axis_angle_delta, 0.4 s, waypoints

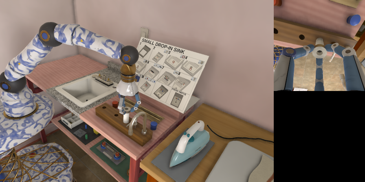R 329 -489 840, -1 0 -100, -28 -96 0, 30, tips 0 -22 146, 20 12 145, -19 11 145. Base. Camera -181 -942 1340, 68 53 -51, 65 -76 6

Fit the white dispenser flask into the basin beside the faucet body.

position: 2.1 5.9 4.4; rotation: -0.60 -0.37 0.71 10.4; gripper: 1.5; thumb: 0.0 2.0 -1.0; index: -2.4 -1.6 -1.4; middle: 2.4 -1.4 -1.4
base: 0.0 0.0 0.0
